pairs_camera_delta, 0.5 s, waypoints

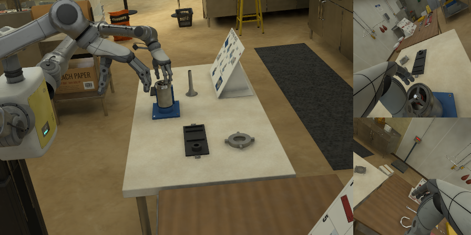R -142 -82 1092, 10 89 45, 100 -9 -3, 104, tips 9 -10 133, 25 112 135, 7 113 135, -11 113 131. L -70 -189 2010, 10 90 43, -58 -30 76, 77, tips 11 -4 134, 26 -97 135, 7 -98 135, -11 -44 66. Base. Camera 1794, -10 -89 -45

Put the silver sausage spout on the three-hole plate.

R: position x=+0 y=+0 z=+0 rotation rx=+0.1 ry=+0.0 rz=+0.0 | L: position x=-3 y=-28 z=-14 grip=+1 thumb thumb_x=+0 thumb_y=+0 thumb_z=+0 index index_x=+0 index_y=+0 index_z=+0 middle middle_x=+0 middle_y=+0 middle_z=+0 ring ring_x=+0 ring_y=+1 ring_z=+4 | base forward=+0 left=+0 turn_left=+0.0
